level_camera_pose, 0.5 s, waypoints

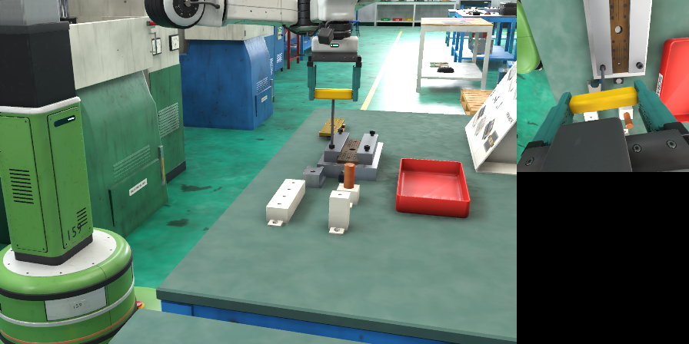R 162 219 1210, 0 100 0, 99 0 -17, 83. Base. Camera 398, 0 31 95, 100 1 0
R541555552500600500599500483083 B500500500

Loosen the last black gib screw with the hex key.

R540552553500600500571500430073
